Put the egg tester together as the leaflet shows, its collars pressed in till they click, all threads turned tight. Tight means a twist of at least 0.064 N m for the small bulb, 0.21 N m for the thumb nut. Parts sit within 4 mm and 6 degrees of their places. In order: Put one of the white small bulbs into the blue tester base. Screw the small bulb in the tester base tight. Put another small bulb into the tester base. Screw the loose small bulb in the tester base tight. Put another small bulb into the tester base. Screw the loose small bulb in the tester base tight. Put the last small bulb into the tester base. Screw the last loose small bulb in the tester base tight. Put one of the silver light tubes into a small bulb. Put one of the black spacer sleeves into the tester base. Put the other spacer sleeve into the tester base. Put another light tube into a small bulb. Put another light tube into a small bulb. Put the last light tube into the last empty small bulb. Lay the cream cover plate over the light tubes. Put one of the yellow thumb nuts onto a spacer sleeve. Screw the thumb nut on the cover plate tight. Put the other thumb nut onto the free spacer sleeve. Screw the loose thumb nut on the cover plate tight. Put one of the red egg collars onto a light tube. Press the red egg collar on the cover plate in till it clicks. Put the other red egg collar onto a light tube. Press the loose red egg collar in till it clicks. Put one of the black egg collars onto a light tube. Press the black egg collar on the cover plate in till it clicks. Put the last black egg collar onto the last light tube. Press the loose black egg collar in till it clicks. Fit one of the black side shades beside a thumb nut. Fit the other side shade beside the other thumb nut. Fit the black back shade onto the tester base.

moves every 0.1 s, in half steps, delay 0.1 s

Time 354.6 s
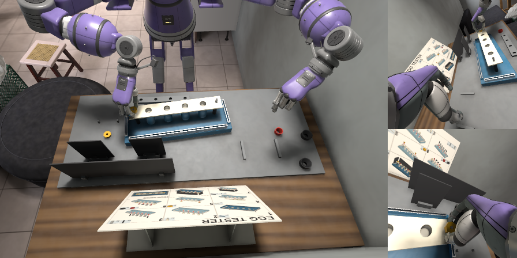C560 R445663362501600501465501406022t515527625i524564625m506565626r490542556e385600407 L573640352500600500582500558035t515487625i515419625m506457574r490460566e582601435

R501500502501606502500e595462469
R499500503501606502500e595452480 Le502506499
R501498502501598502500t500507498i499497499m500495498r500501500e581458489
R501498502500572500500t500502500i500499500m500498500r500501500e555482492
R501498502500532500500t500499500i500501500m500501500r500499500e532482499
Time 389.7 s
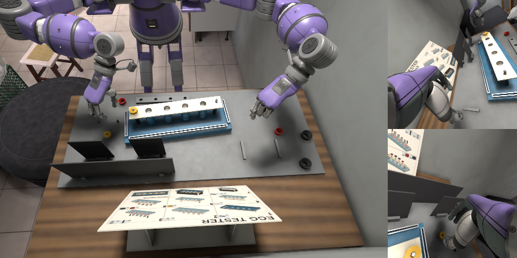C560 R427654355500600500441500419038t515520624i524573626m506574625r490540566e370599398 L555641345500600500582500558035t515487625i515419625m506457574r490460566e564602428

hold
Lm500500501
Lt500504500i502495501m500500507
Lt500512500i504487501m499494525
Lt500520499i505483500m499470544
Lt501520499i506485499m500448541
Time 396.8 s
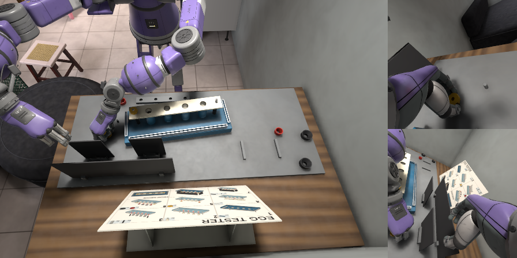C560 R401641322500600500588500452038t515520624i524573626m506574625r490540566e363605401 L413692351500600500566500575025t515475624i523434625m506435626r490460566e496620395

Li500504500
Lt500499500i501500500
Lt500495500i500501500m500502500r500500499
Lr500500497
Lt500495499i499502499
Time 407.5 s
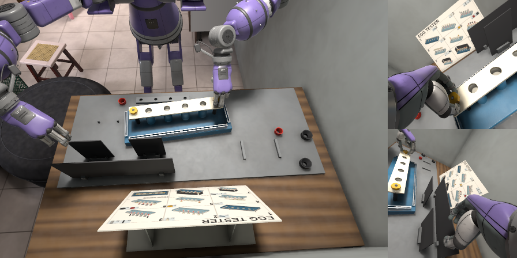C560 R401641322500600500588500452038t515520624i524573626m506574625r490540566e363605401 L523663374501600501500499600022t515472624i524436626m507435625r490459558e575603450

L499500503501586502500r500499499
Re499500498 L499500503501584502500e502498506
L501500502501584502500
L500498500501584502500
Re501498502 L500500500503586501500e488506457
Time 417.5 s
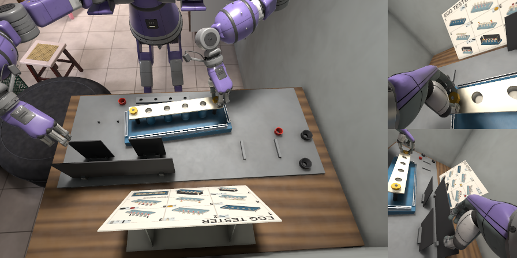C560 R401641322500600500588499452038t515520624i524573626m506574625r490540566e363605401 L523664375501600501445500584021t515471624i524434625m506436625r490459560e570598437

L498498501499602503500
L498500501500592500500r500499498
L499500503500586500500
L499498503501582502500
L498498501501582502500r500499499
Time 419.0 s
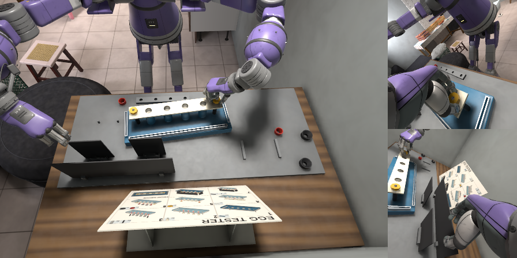C560 R401641321500600500588500452038t515520624i524573626m506574625r490540566e363604401 L523664374499600499586500448021t514472624i524435625m506436625r490458556e565604428

L499498503501550497500t499500500i500499500m500499500r500501500
L501500502500492496500i500498500m499498500r500501500
L501500502499436496500t499500499i500497500m500497500
L503500501499404498500t500501499i500497500m500497500e551496568
L503500501500396500500t501503499i500495500m500495500
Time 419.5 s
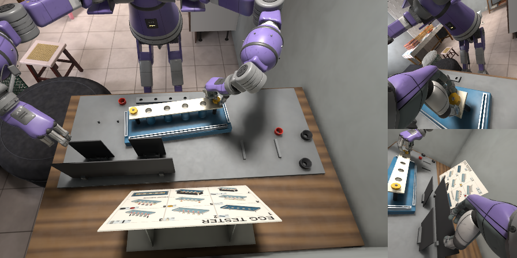C560 R401641322500600500588500452038t515520624i524573626m506574625r490540566e363605401 L523664374501600500586499448027t512475624i524433625m506434625r490458556e562605425

L503500501500394500500i500497500
L501500502498396501500t501502500r500501503
L500500500498394501500r500501505
L500500500498398501500t501500501m501499500r500501507
L500498500498404501500r500501506
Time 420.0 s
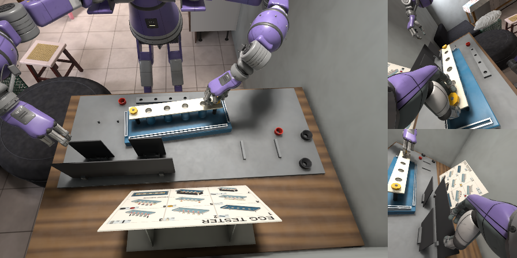C560 R401641322500600500588499452038t515520624i524573626m506574625r490540566e363605401 L523664375501600501595499531033t514478624i524429625m505429625r490459559e574606446

L500498500498412501500r500501504
Re498500501 L500500500498416501500t501500500r500500503e507496530
L498500501498416501500
L498498501498418501500
L500498500498412501500
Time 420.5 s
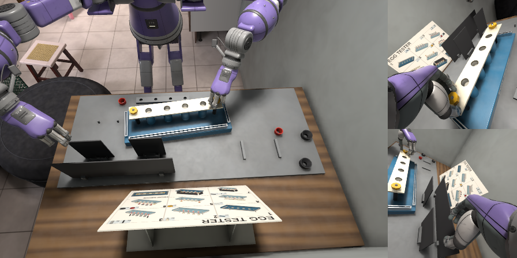C560 R401641322500600500588500452038t515520624i524573626m506574625r490540566e363605401 L523664375501600501542499591034t515478625i524429625m506429625r490460566e577606456

L499500498497404499500
L499500498499400498500
L499500498500398500500
L499500498500396500500
L497500499499398498500e446478401
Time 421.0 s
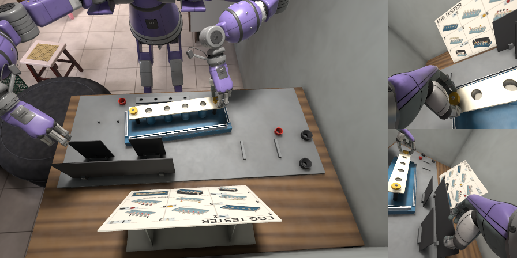C560 R401641322500600500588500452038t515520624i524573626m506574625r490540566e363605401 L523664375500600500457500590034t515478624i524429625m506429625r490460566e573603442

L498502501501396497500e438478403
L500500500502398499500t500499500e439486418
Re500504500 L499502503502412499500t500495500i500505500m500505500e447482439
L499502503504442499500e460478462
L500500500502468499500t500495500i500505500m500505500
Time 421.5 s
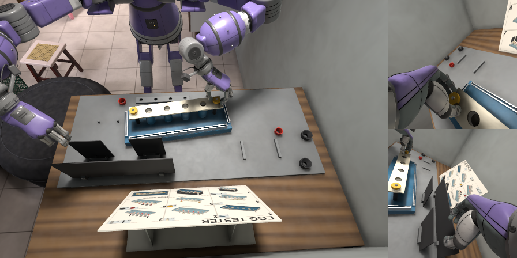C560 R401641322500600500588500452038t515520624i524573626m506574625r490540566e363605401 L523664375500600499402500518028t515475624i524432625m506431625r490460566e559599421

Lt500495500i500505500m500505500
Lt500501500i499500500m500505500
Lt501498500i500501500m500501500
Lt501493498i499503499m500501499r500500499
L498502501502526499500t501489498i500505499m500502499r500500497e511492513
L500502500502568499500t501491498m500503499
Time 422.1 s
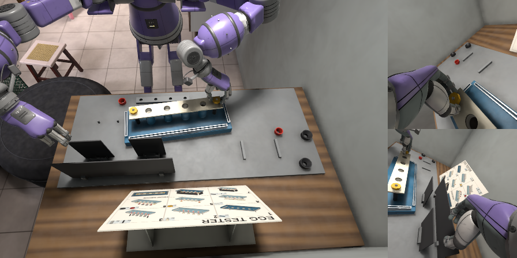C560 R401641322500600500588500452038t515520624i524573626m506574625r490540566e363605401 L523664374500600500400500509024t515473625i524434626m506435625r490460566e556597419

L500500500500596500500i499506499m500504499r500500497e554496563
L500500500500602500500t501491497i499507498m500505498r500500497
L500500500501604502500t501489497r500500497
L500500500501602502500t501488497i499508498r500500497e558522598
L498500501498602501500i499507498r500500497
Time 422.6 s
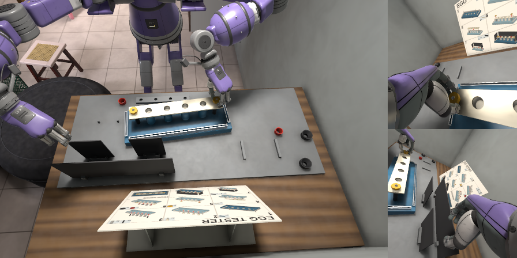C560 R401641322500600500588500452038t515520624i524573626m506574625r490540566e363605401 L523664374501600501437500578022t515472624i524434625m507435625r490459561e568598435

L499500503500602500500
L499500503501598502500r500499498
L498500501501590502500
L498500501501584502500
L498500501501584502500t502490497i499508498m499506498r499499499
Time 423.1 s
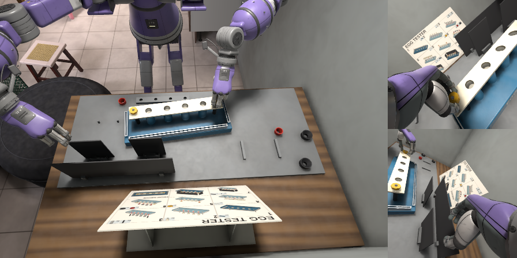C560 R401641322500600500588500452038t515520624i524573626m506574625r490540566e363605401 L523664374501600500522499598022t514471624i524434625m507435625r490459557e577605455

L498500501501582502500
L499500503500584500500
L501500502500586500500
L499500503501590502500
L499500503502598499500
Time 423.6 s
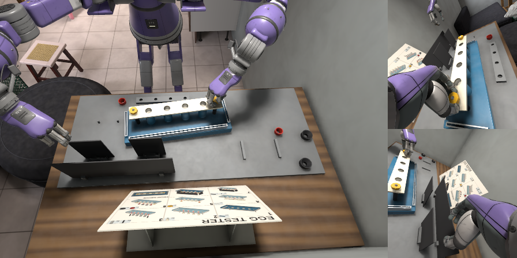C560 R401641322500600500588500452038t515520624i524573626m506574625r490540566e363605401 L523664374501600500584499554022t514471624i524434625m506435625r489458556e576605451

L499498503502604499500
L499498503500606500500
L499500503500604500500
L499500503500604500500e445494416
L501498502501594497500t501492498i499504499m500503499
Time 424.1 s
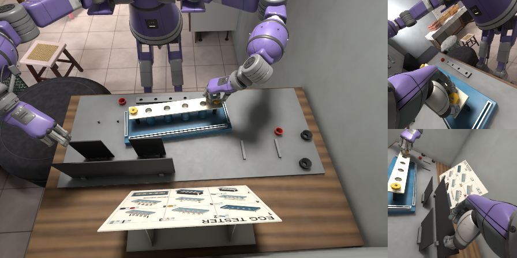C560 R401641321500600500588500452038t515520624i524573626m506574625r490540566e363605401 L523664374500600500594500465022t514472624i524435625m505436625r489458556e567606431

L500498500501566497500t500498500i500499500m500499500
L501498502499522498500t499500500i500499500
L501498502499462498500t500501500i500498500m500498500
L503500501499416498500t500501499i500497500m500497500e544496556
L503500501499398498500t500501499i500497500m500496500
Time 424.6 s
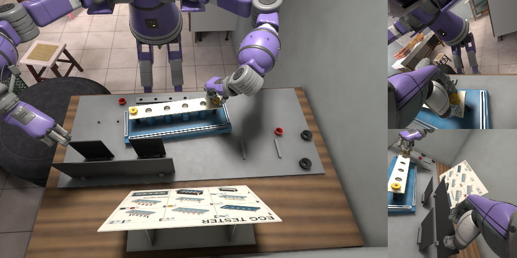C560 R401641322500600500588500452038t515520624i524573626m506574625r490540566e363605401 L523664374500600500575500434025t514475625i524434625m505435625r489458556e561606423

L500500500499394498500t501503500i500496500m500496500
L500500500498392501500t500502500m500497500
L502500499498394501500t501501500m500498500r500501505
L502498499498398501500t501500500i500499500m501498500e531500578
L500498500498404501500r501501505
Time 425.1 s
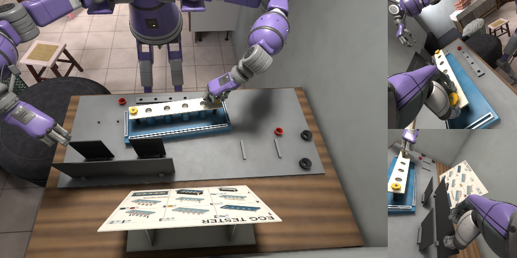C560 R401641322500600500588499452038t515520624i524573626m506574625r490540566e363605401 L523664375501600501597498523033t514478624i524429625m505430625r489458557e574606444

L498498501496408501500r501501505
L498500501496414501500
L500500500498416501500r500501503
L499498498498418501500
L499498498498416501500
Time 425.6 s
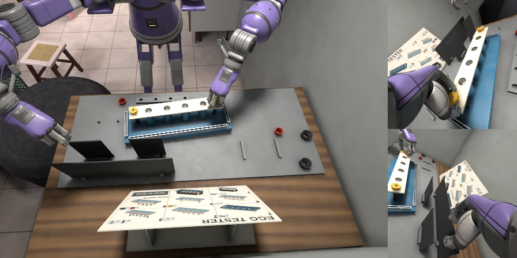C560 R401641322500600500588500452038t515520624i524573626m506574625r490540566e363605401 L523664375501600501555499583034t515478624i524429625m506429625r490460565e577607456

L497498499498410501500
L497500499500402500500
L499500498500400500500e472482419
L500500500499396498500
L500500500499396498500e450474399
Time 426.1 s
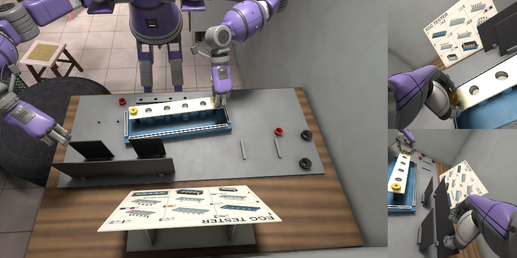C560 R401641322500600500588500452038t515520624i524573626m506574625r490540566e363605401 L523664375499600500467499594034t515478624i524429625m506429625r490460566e574605445

L500500500502394499500
L500500500501394497500e439480410
Re500498500 L498502501503400497500t500498500i500503500m500502500e437474423
L498500501501428497500t500496500i500505500m500504500e449470449
L499500503502456499500i500505500e469472473
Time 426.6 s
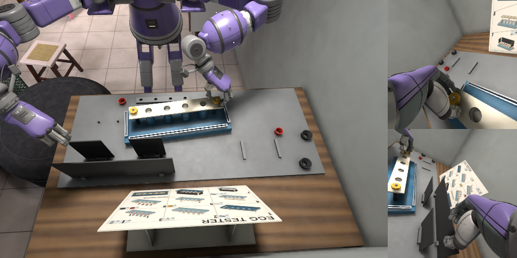C560 R401641322500600500588500452038t515520624i524573626m506574625r490540566e363605401 L523664374500600499404500529033t515477624i524429625m506429625r490460566e560600422

L501500502502480499500t500497500i500505500m500504500
Lt500497500i499500500m500504500
Li500499500m500504501
Lt500502500m500501500
L500500500500510500500t500497499i500504499m500501499
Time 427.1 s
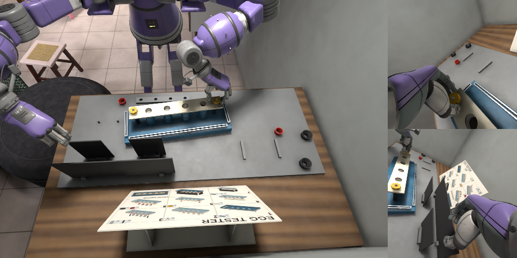C560 R401641322500600500588500452038t515520624i524573626m506574625r490540566e363605401 L523664375501600500400501509025t515473624i524433626m506434625r490460566e555596419

L500502500501546502500t500496499i499505499r500499498
L500502500501582502500r500500497e545496552
L500500500500602500500t500495499m500502499r500500497
L500500500500604500500t500494499i500505499m500503499r500500497
L498500501500602500500t500493499r500500497e560518593
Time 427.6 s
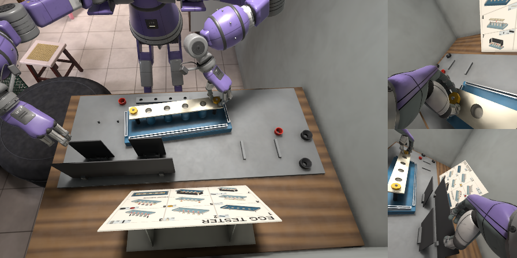C560 R401641322500600500588499452038t515520624i524573626m506574625r490540566e363605401 L523664374500600500418500557024t515473624i524434625m506435625r490460563e563596428

L498500501500604500500t500492499i499506499m500504499r500500497
L498500501501602502500t501491498r500499497
L499500503501602502500i499507498m500505498r500499497
L501500502501594502500
L499500503501588502500r500499498e510510539
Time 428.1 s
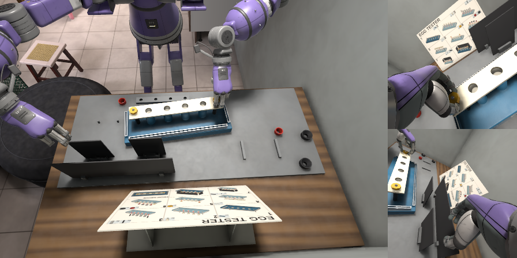C560 R401641322500600500588500452038t515520624i524573626m506574625r490540566e363605401 L523664375501600501497499600022t515471624i524434626m506434625r490459558e576603451

L498500501501582502500
L498500501501580502500
L498500501501580502500r500499499
L499500503501584502500e495510470
L501500502501588502500
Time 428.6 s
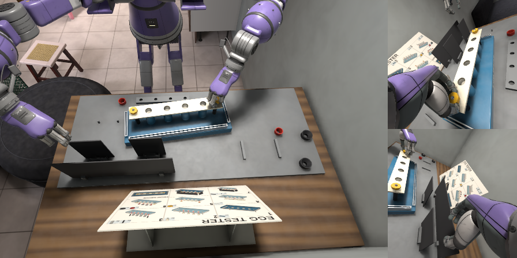C560 R401641322500600500588500452038t515520624i524573626m506574625r490540566e363604401 L523664374501600500568499573022t515472624i524435625m506434625r490458556e577604454

L501500502501594502500
L499498503500600500500
L499500503500604500500
L498500501502604499500e455498414
L499498503502604499500
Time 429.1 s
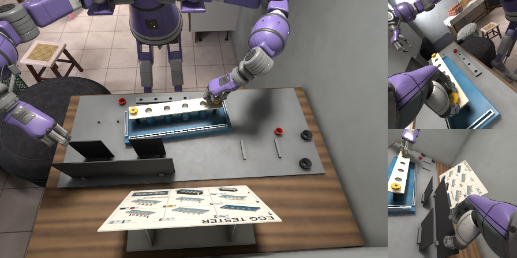C560 R401641321500600500588500452038t515520624i524573626m506574625r490540566e363605401 L523664374500600500600500494022t514472624i524435625m506435625r490457555e571606438

L501498502499602498500i499504499m500504499e445492420
L501500502499582498500t501496499i500501500m500501500
L500500500501554497500t499500500i500499500m500499500
L500500500501498497500t498500500i500498500m500498500
L500500500499440498500t498501500i500497500m500497500
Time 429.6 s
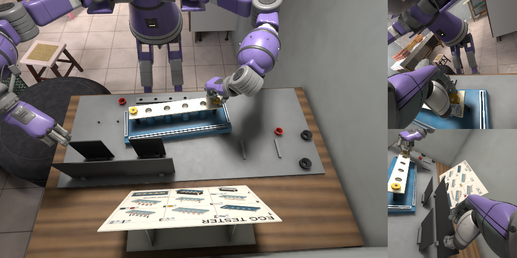C560 R401641322500600500588500452038t515520624i524573626m506574625r490540566e363604401 L523664375499600500567501426023t516474624i524436625m506435625r490457555e559605421

L501500502499406498500t498501499i500497500m500497500e551496568
L503500501499394498500t500502499i500496500m500497500
L502500499497394499500t500502500
L500500500498396501500r500500501
L500498500498396501500i500498500m500499500r500502505
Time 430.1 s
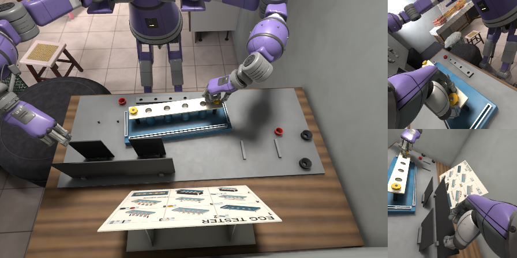C560 R401641322500600500588499452038t515520624i524573626m506574625r490540566e363604401 L523664375501600501598499482030t514476624i524431625m506431625r490457555e570606437

L502500499498398501500t501500500m500499500r500501505
Re498500501 L500500500498404501500r500501505e519498561
L497498499496410501500m500499500r500501505
L497498499498416501500r500501505
L500498500498418501500
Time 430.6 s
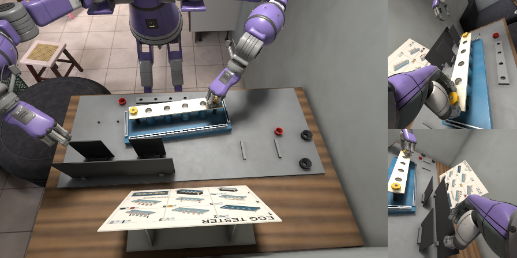C560 R401641322500600500588500452038t515520624i524573626m506574625r490540566e363604401 L523664375501600501568499573033t515477624i524429625m506429625r490459562e577606454

L500500500498418501500
L500500500498412501500
L499500498500406500500
L499500498500402500500
L499500498499396498500
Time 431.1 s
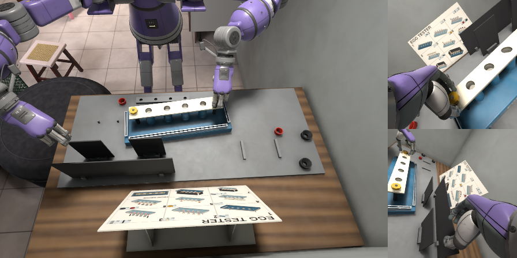C560 R401641322500600500588500452038t515520624i524573626m506574625r490540566e363604401 L523664375500600501496499600033t515477624i524429625m506429625r490460566e576606452

L499500498499394498500e456478399
L499500498499394498500e444472397
L500500500501396497500
L500500500502396499500e436482415
Re500502500 L498502501502412499500t500496500i500504500m500504500e444476436
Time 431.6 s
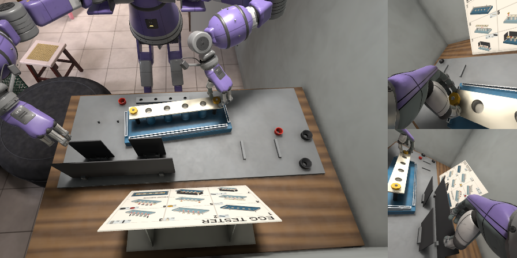C560 R401640322500600500588500452038t515520624i524573626m506574625r490540566e363604401 L523664374500600499416500555033t515477624i524429625m506429625r490460566e565601428

L498500501501438497500
L499500503502466499500t500496500m500504500e475488479
L501500502502488499500t500497500i500503500m500504500
Lt500501500i500503500m500504500
Li500504500m500504500
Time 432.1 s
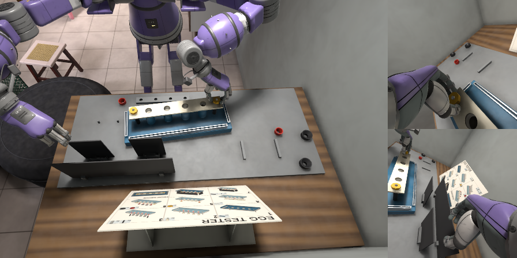C560 R401640322500600500588500452038t515520624i524573626m506574625r490540566e363604401 L523664375500600499400500509025t515474624i524433625m506434625r490460566e556597419

Lt500497499i499500500m501500500
L500500500501522502500t501491498i499501499m500501499r500500499
L500500500501562502500t501487497i499503499m500503498r500500497
L500500500500592500500e544496556
L500500500500602500500t500490498i500504499m500504499r500500497
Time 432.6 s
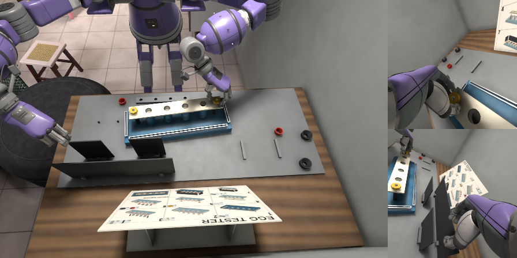C560 R401641322500600500588499452038t515520624i524573626m506574625r490540566e363604401 L523664375500600500407500538023t516472624i523434625m506435625r490459564e559597422

L500500500500604500500r500500497
L500500500500606500500i499505499e557522596
L500500500500602500500r500500497
L500500500501604502500
L500500500501598502500i500505499m500505498r500499497
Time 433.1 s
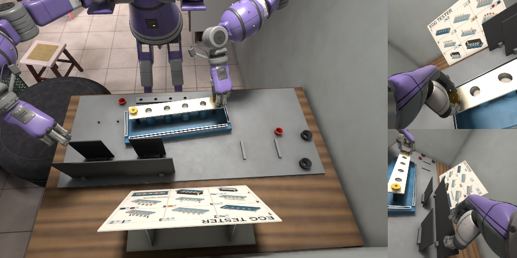C560 R401640322500600500588499452038t515520624i524573626m506574625r490540566e363604401 L523664375501600501478499597023t516472624i523434625m506435625r490459559e573601444

L500500500499590503500
L498500501499586503500
L498500501500582500500t500491498r500499499
L498500501500582500500
L498500501500580500500
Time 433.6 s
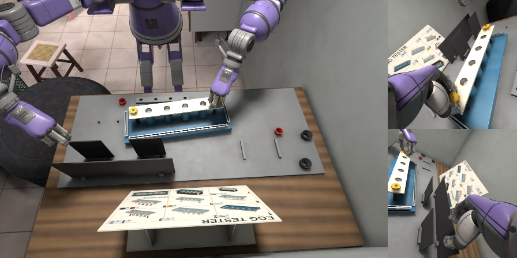C560 R401641322500600500588500452038t515520624i524573626m506574625r490540566e363604401 L523664375501600501556499583022t515472624i524434625m506435625r490458557e577606456

L498500501500584500500
L498500501500592500500
L498500501501598502500
L499500503501602502500
L499500503500604500500
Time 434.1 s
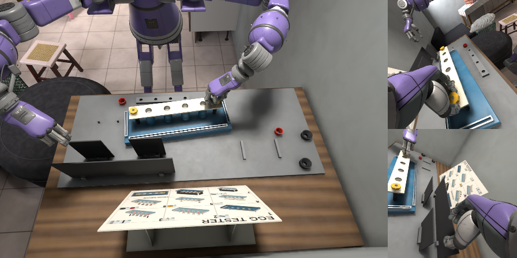C560 R401641322500600500588500452038t515520624i524573626m506574625r490540566e363604401 L523664374500600500599500516022t515472624i524435625m506435625r490458556e574606444

L498500501500604500500
L498500501501606497500e445494416
L499500503501600497500t501493498i500502499m500503499
L499498503501572497500t500498500i500501500m500501500
L499500503501534497500t499500500i500499500m500499500
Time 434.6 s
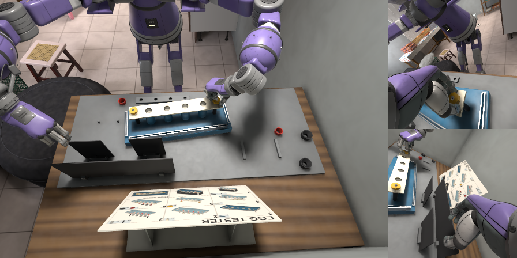C560 R401641321500600500588500452038t515520624i524573626m506574625r490540566e363604401 L523664374500600500573500432023t515474624i524435625m506436625r490458556e562606424

L501500502499474498500t499500500i500498500m500497500
L501500502499424498500t499500499i500497500m500497500e544500554
L503500501500400500500t500501499i500497500m500496500
L503500501500396500500t500502499i500497500m500497500e552498583
L502498499498394501500t501502500
